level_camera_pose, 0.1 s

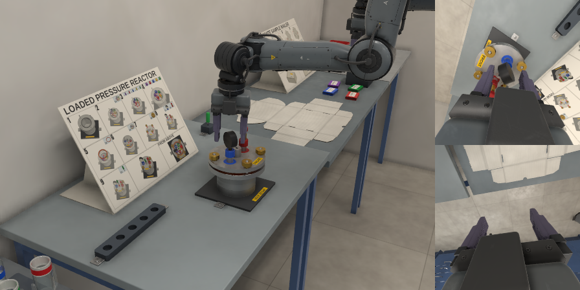R 480 411 1593, 0 100 0, 47 0 88, 94. L 38 511 1123, -1 100 0, -99 -1 14, 56. Base. Camera 1510, 0 43 90, 100 -1 0
R620603648500600500547500588094 L509628531499600500401499514056 B500500500

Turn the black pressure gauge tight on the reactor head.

L509628531500600500405499469038
